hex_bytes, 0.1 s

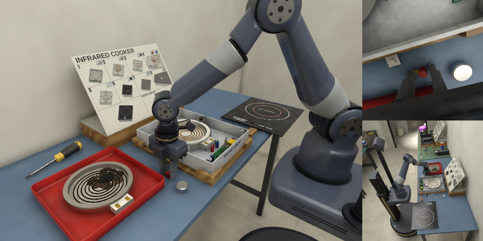R -41 460 554, 0 100 -1, 78 -1 -62, 29. Base. Camera 466, 0 45 89, 100 0 0

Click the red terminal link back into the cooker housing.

800800800800800800FFF800800800
